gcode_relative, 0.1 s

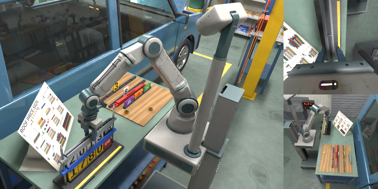R 354 418 1042, 0 0 -100, -100 2 0, 36. Base. Camera -256 1067 1905, 40 -72 -56, -84 -53 9

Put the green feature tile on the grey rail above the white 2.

G91 G1 X-0.1 Y0.4 Z6.6
